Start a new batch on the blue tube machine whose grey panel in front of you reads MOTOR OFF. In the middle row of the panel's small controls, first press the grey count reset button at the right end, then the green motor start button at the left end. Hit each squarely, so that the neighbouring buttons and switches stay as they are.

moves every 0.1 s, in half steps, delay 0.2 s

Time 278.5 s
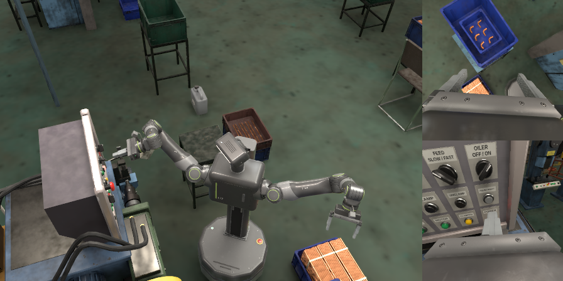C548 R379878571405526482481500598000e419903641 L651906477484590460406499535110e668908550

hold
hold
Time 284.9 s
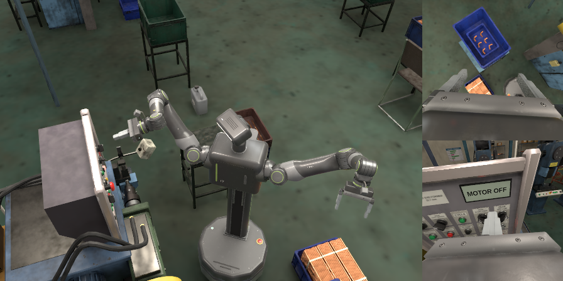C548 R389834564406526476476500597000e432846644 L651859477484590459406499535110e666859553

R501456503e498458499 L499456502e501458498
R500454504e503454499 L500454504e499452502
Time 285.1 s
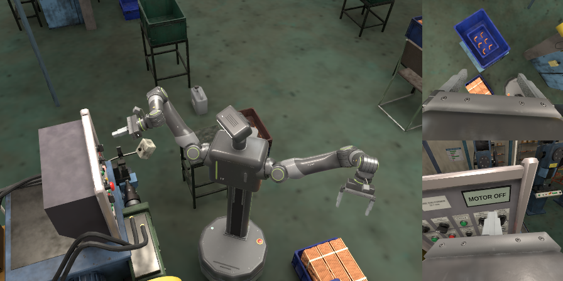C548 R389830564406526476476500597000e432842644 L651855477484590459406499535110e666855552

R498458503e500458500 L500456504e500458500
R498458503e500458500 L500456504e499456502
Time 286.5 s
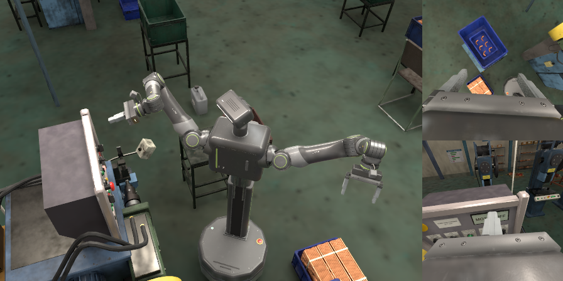C548 R389809564406526476476500597000e430820644 L651834477484590460406499535110e668836551

R503512495502492501500
R506528485503484502500
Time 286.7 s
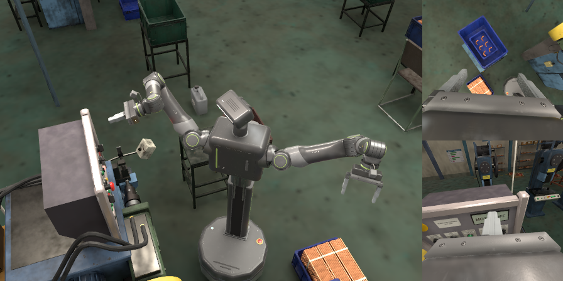C548 R389809563407526476475500597000e430820644 L651834477484590460406499535110e668836551

R511546474505476503500
R518558462508470502500
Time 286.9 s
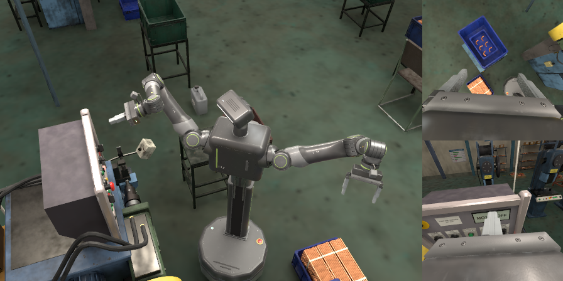C548 R391811562408526471470498595000e426824644 L651834477484590460406499535110e668836551

R527564446510466503500
R532566437511466502500
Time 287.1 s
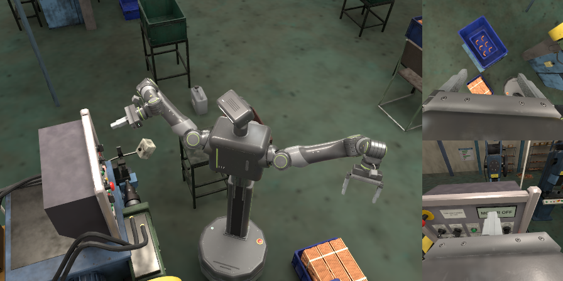C548 R393819556413526459456494590000e415834640 L651834478484590460406499535110e668836551

R539568425512466503500
R545572415512462503500e456550436
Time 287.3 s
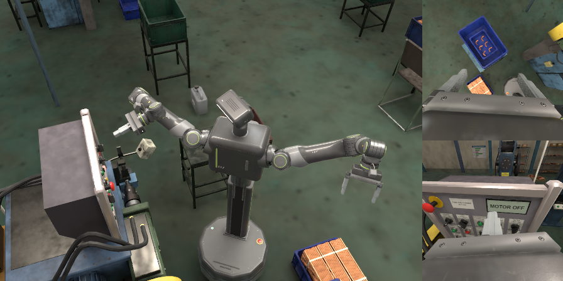C548 R397827548419527449445490583000e405843631 L651834478484590460406499535110e668836551

R548572417512462503500e447576405
R545570418510464503500e446600377
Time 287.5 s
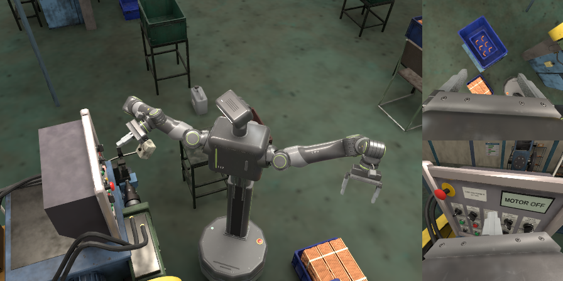C548 R400833540424529442436486576000e401848624 L651834477484590460406499535110e668836551

R540570415510466503500e462608370
R538576411510468503500
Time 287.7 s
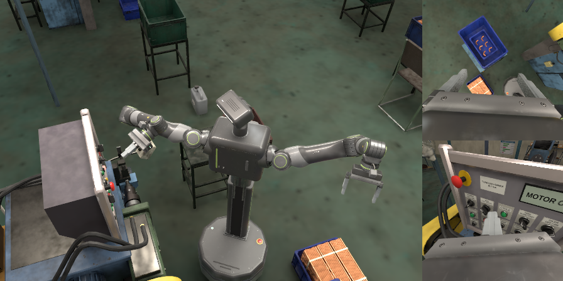C548 R407843528435530431425482563000e395859611 L651834478484590459406499535110e668836551

R537580413507472504500
R532584417504480505500
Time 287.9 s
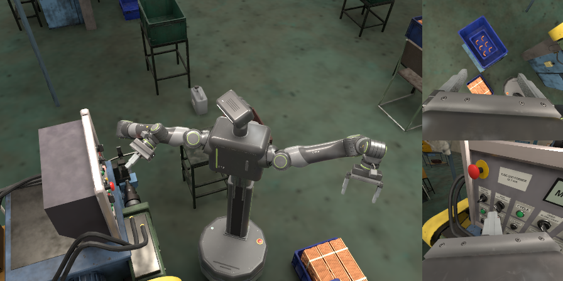C548 R410849521441532426419479556000e392871596 L651834477484590460406499535110e668836551

R518584425500488507500
R498586439493500512500
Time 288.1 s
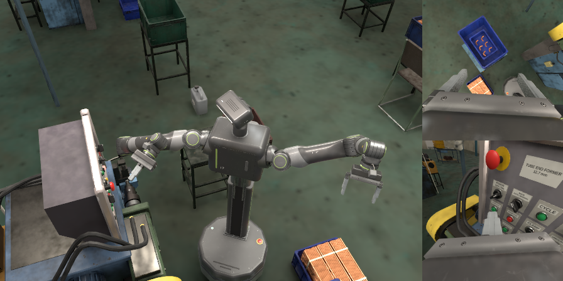C548 R414861509447532421415476547000e394887583 L651833477484590460406499535110e668836551

R476582461484514516500
R464570486476524518500
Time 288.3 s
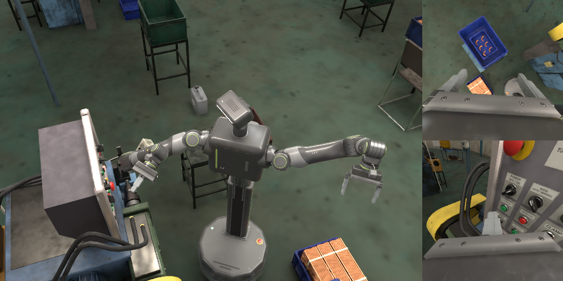C548 R414868503446528421416474548000e400904575 L651834477484590460406499535110e668836551

R465554505470530520500
R477536517468536519500
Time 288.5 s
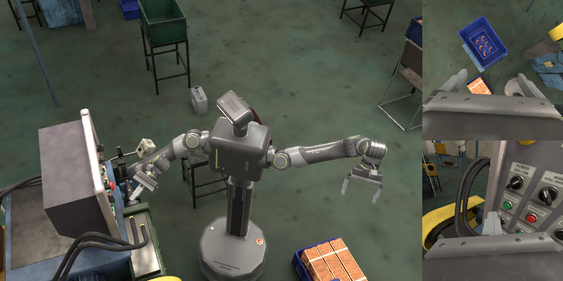C548 R410876500438518424422473557000e409922574 L651834477484590460406499535110e668836551

R487520515470542513500
R493502505472546509500
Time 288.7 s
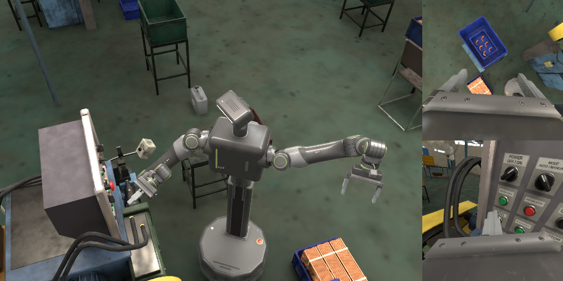C548 R407882502425502434435477572000e423938573 L651833478484590459406499535110e668836551

R494490494475548507500
R491480488477550503500
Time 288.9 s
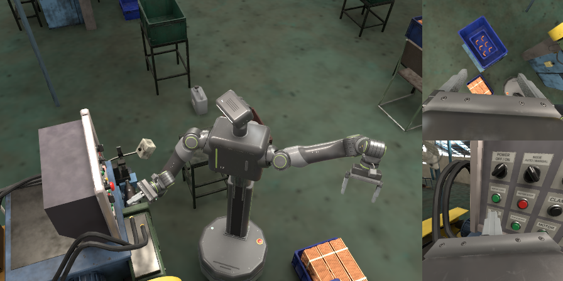C548 R406882503417496444446481582000e439947567 L651833478484590459406499535110e668836551

R489476487477548503500
R488480489480540502500
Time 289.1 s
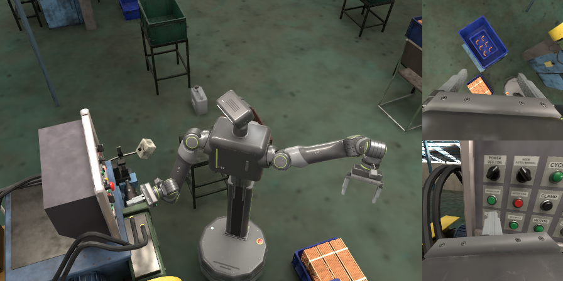C548 R406880501408491461462488592000e452949558 L652834477484590460406499535110e668836551

R491484492485532503500
R493486496487524502500
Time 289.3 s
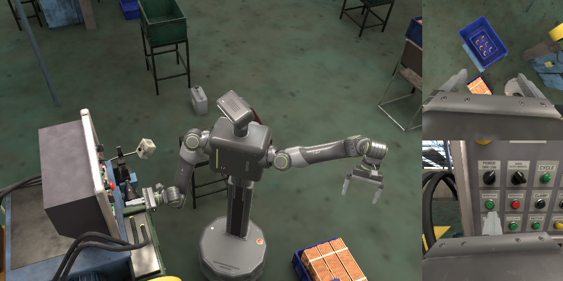C548 R405878498404488476477494597000e457946551 L652834477484590460406499535110e668836551

R497490498492516502500 L499498506
hold
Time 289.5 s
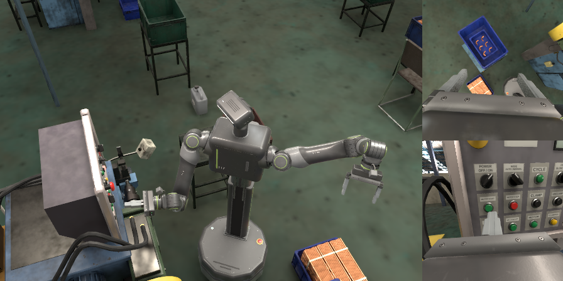C548 R404877497402486488488500599000e459944547 L651833477484590459406499535110e668836551

hold
hold
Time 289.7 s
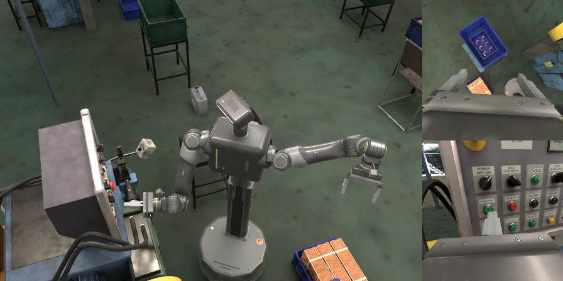C548 R404876497402486490490500599000e460943546 L651833477484590460406499535110e668836551

hold
hold
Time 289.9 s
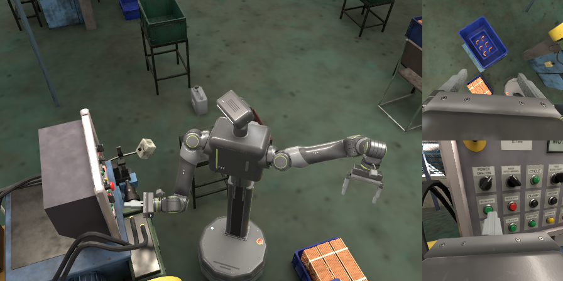C548 R404876497402486489489500599000e460943546 L651833477484590460406499535110e668836551

R498500503
R498500503
hold
R497498505
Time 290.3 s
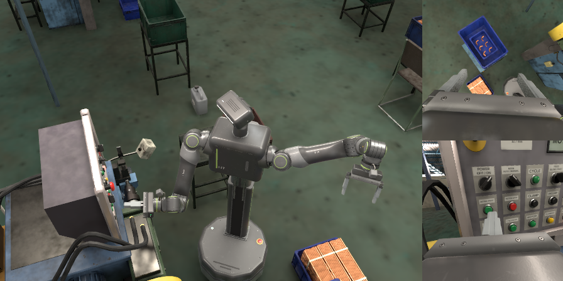C548 R404877497402486489489500599000e460944546 L651834477484590460406499535110e668836551

hold
hold
R488500500
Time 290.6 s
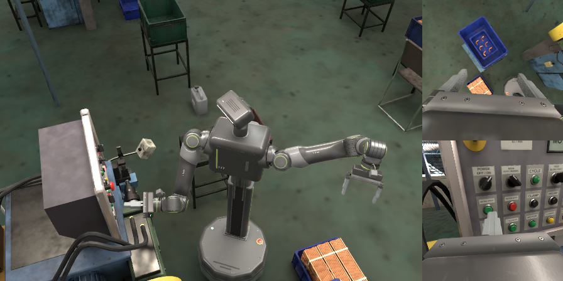C548 R404876497402486489489500599000e459943546 L651834477484590460406499535110e668836551

R479500497
R468500495
